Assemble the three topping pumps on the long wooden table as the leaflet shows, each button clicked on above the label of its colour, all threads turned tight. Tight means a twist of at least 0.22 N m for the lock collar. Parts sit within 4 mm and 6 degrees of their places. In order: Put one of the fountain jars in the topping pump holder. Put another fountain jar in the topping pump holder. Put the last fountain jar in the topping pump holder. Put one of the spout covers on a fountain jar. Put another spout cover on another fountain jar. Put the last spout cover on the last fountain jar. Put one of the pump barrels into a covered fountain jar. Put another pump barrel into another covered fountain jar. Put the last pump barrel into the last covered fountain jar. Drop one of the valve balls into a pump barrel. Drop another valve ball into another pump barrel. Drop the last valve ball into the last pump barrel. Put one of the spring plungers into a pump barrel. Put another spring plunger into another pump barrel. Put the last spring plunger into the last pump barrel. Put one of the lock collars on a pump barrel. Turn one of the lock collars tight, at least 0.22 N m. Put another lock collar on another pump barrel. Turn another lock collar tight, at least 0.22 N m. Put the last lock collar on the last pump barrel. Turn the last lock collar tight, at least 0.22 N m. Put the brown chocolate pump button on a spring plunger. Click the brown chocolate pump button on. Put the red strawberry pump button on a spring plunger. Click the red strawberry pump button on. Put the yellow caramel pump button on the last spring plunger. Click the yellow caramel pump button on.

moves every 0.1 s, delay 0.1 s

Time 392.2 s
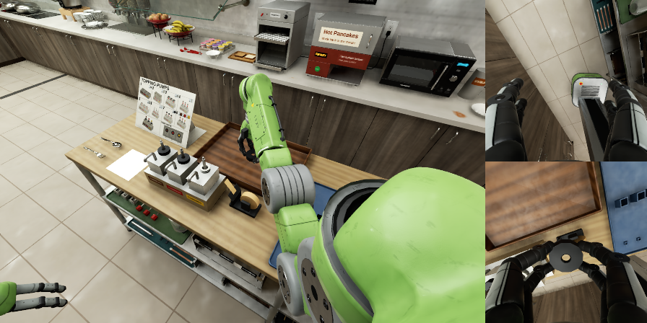C545 R504635390501600500577499437033t519475645i518525645m482525646r482475646e521591318 L372652271500600500582500557126t518574647i518426647m482426647r482574647e430616226 E465545

R436499506500459501500e468497517 Le499499501
R435499507501460501500e467494517 Le499498501
R438499507501463501500
R443500507501466501500
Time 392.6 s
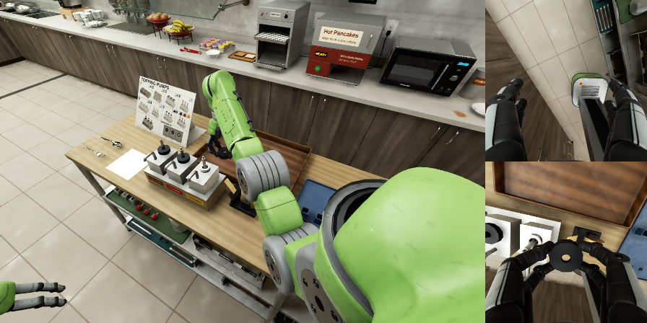C545 R477634394501600499599499488033t519475645i518525645m482525646r482475646e507586324 L372652271500600500582500557126t518574647i518426647m482426647r482574647e430614225 E465545

R454501505501472502500i501470488m501468487r501532487
R467502503501480502500
R481504502501488501500i501470488m501468487r501532487
R493505501i501470488m501468487r501532487
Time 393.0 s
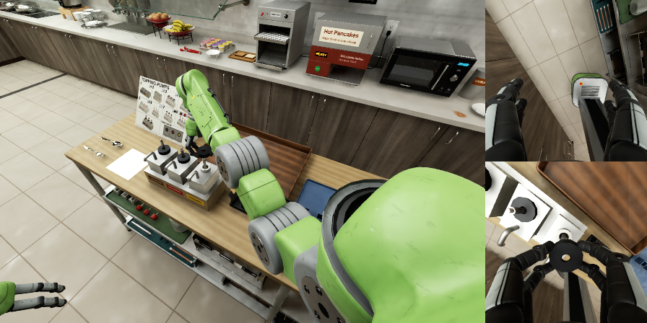C545 R462635395501600499598499520033t519475645i518525645m482525646r482475646e499582328 L372652271500600500582500557126t518574647i518426647m482426647r482574647e430614225 E465545

R500504500i501470488m501468487r501532487
Ri501470488m501468487r501532487
R502500499i501470488m501468487r501532487
Ri501470488m501468487r501532487
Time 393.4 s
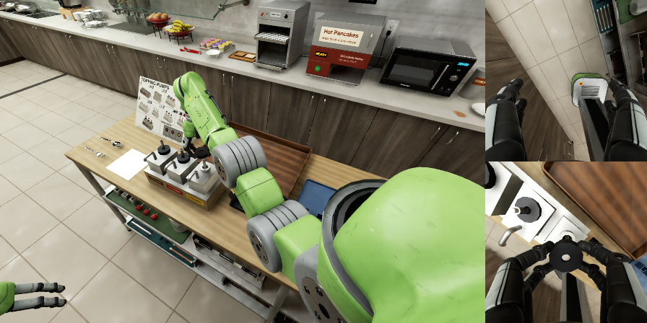C545 R461637396500600500598500520033t519475645i518525645m482525646r482475646e498583328 L372652271500600500582500557126t518574647i518426647m482426647r482574647e430614225 E465545

Ri501470488m501468487r501532487
Ri501470488m501468487r501532487
Ri501470488m501468487r501532487
Ri501470488m501468487r501532486
Ri501470488m501468487r501532486
Ri502470488m502468487r502532487
Ri502470488m502468487r502532487
R502499499i502470488m502468487r502532487
Ri502470488m502468487r502532486
Ri502470488m502468487r502532486
